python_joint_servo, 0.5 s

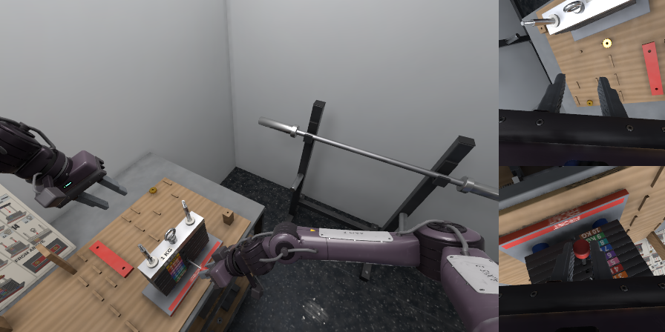R joints 52 33 -92 105 -28 -20 86, 377 100 115, 15 68 -72, -78 53 34, 20. L joints 127 76 -118 113 -72 18 -21, 470 293 356, 21 -32 -92, -43 82 -39, 42. Torso joints 836. Base. Camera 137 -4 761, 71 -5 -70, -7 -100 0
right.servo_j([0.900, 0.570, -1.611, 1.833, -0.482, -0.342, 1.502])
right.gripper.move(0.020)
left.servo_j([2.219, 1.329, -2.059, 1.977, -1.257, 0.319, -0.374])
left.gripper.move(0.042)
torso.move(0.836)
base.move(0.000, 0.000, 0.000)

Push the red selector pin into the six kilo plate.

right.servo_j([0.904, 0.541, -1.604, 1.806, -0.492, -0.341, 1.509])
right.gripper.move(0.000)
